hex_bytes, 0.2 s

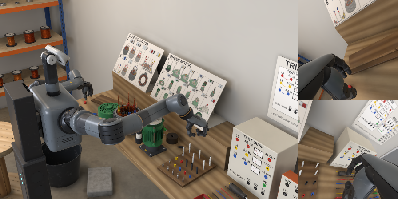R 229 999 1462, 0 100 -1, 100 0 7, 6, tips 17 31 108, 25 62 109, 6 44 75, -13 40 66. L -420 1221 2274, 1 100 -1, -34 -1 -94, 37, tips 17 -20 124, 26 -73 124, 6 -73 124, -13 -40 66. Base. Camera 1292, 0 48 88, 100 0 0

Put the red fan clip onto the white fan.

800800800800800800F128008008008008008008008008008008008006CD74E8F28097E769D9D1800800800800800800800800800800800800800800800
